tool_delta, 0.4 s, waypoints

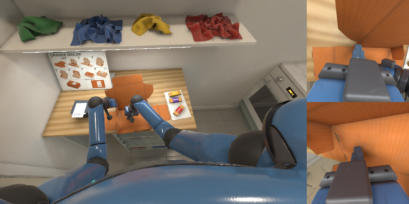R -184 839 388, -38 92 -6, 91 39 17, 0. L -271 763 450, 17 87 47, 97 -23 7, 0. Base. Camera 854, 0 85 53, 100 0 0

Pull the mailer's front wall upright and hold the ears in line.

R493502461497499500500 L468499500500503501501 B500500500
